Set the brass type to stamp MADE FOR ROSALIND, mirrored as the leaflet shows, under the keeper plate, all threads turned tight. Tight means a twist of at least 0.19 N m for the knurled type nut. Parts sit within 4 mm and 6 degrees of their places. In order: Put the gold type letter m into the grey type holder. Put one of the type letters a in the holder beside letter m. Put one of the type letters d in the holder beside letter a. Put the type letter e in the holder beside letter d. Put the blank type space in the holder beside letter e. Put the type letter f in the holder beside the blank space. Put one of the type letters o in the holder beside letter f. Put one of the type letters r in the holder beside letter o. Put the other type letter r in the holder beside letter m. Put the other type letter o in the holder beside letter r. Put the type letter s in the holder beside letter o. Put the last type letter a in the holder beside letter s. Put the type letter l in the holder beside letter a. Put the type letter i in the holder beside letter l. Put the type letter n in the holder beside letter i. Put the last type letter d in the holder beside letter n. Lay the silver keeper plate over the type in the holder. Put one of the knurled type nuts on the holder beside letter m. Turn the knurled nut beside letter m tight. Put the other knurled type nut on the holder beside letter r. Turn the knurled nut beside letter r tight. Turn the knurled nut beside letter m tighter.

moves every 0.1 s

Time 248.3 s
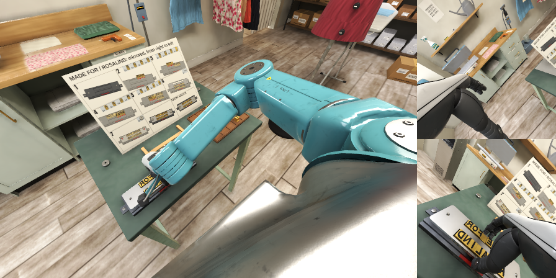C552 R459624305500600499429501570055t515512624i524581625m505582625e529561338 L363528262500600500563500422096t515512623i521394624m504394625e379530190 E462552

R499501500
hold
R500502500
R499502501
R499500502
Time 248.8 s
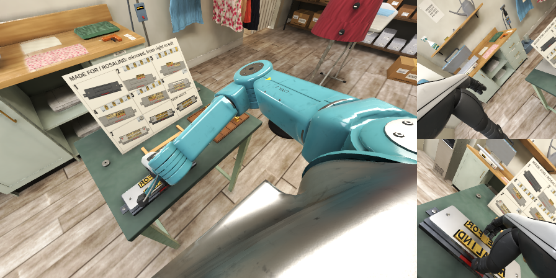C552 R459624305500600499429501570055t515512624i524581625m505581625e529561338 L363528262500600500563500422096t515512623i521394624m504394625e379530191 E462552

R500499501
R501500500
R501501500
hold
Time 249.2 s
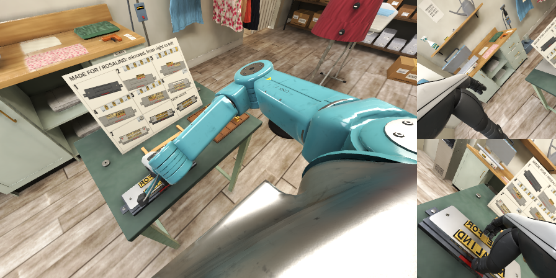C552 R459624305500600499429501570055t515512624i524581625m505582625e529561338 L363528262500600500563500422096t515512623i521394624m504394625e379530190 E462552

R500502500
hold
R500503499
R500503499501500500500
R501502499502500500500
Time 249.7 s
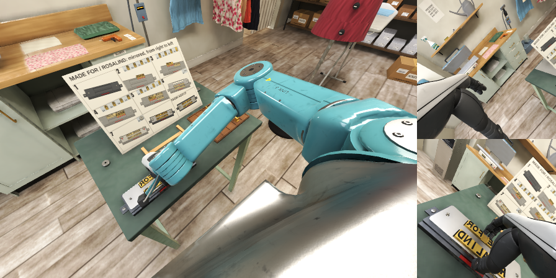C552 R459625305499600500429500570055t515512624i524581625m505581625e529561338 L363528262500600500563500422096t515512623i521394624m504394625e379530191 E462552

R501501499502501501500
R501501499502501501500
R500502500502500501500
R500501500
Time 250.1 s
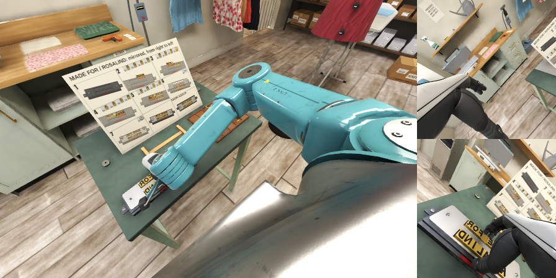C552 R459625305498600503430496571055t514512624i524581625m505582625e528562338 L363528262500600500563500422096t515512623i521394624m504394625e379530191 E462552

R500500500
hold
R500499501
R501498501
hold
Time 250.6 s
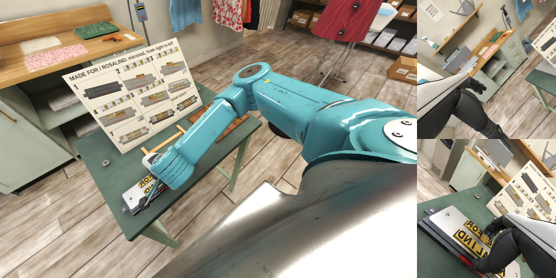C552 R459624305498600503430496571055t515512624i524581625m506582625e528562338 L363528262500600500563500422096t515512623i521394624m504394625e379530191 E462552

R500499500
R501499499
hold
R500501500
